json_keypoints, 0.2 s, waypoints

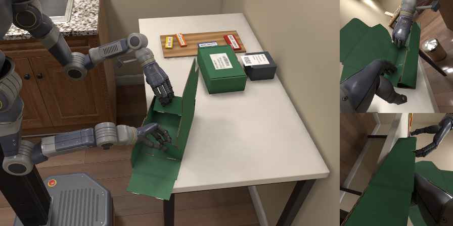R 529 -171 38, 72 -33 -61, 44 89 4, 0, tips 10 40 124, 21 52 126, 4 52 124, -13 50 121, -28 49 109. L 535 55 73, 25 -11 -96, -27 95 -18, 78, tips 15 0 125, 21 -93 126, 5 -93 125, -12 -94 122, -28 -95 107. Base. Camera 456 -930 973, 9 70 -71, 99 -12 0
{"right": {"points": [442.8, -131.8, 111.8, 524.5, -180.3, 37.8, 533.4, -162.4, 38.6], "thumb": [9.7, 39.5, 123.8], "index": [21.2, 52.4, 125.8], "middle": [3.8, 51.9, 123.9], "ring": [-12.7, 50.4, 121.3], "little": [-27.8, 49.0, 108.8]}, "left": {"points": [505.0, 69.0, 188.4, 522.2, 101.6, 64.2, 548.7, 9.1, 82.1], "thumb": [15.2, -0.3, 124.6], "index": [21.2, -93.4, 125.5], "middle": [4.6, -93.1, 125.1], "ring": [-12.4, -93.9, 121.7], "little": [-28.0, -94.8, 107.2]}, "base": [0.0, 0.0, 0.000]}

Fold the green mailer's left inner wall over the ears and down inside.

{"right": {"points": [444.1, -132.8, 106.4, 524.7, -180.8, 30.9, 533.6, -162.9, 31.6], "thumb": [17.0, 69.3, 110.8], "index": [19.0, 30.2, 113.7], "middle": [4.3, 47.1, 121.5], "ring": [-11.9, 46.0, 119.4], "little": [-27.6, 49.0, 108.8]}, "left": {"points": [519.4, 78.2, 188.6, 540.1, 106.5, 63.9, 551.8, 11.6, 82.4], "thumb": [15.3, -1.1, 124.9], "index": [21.1, -92.6, 125.7], "middle": [4.6, -91.1, 125.3], "ring": [-12.4, -93.8, 121.6], "little": [-28.0, -95.0, 107.2]}, "base": [0.0, -0.6, -0.001]}
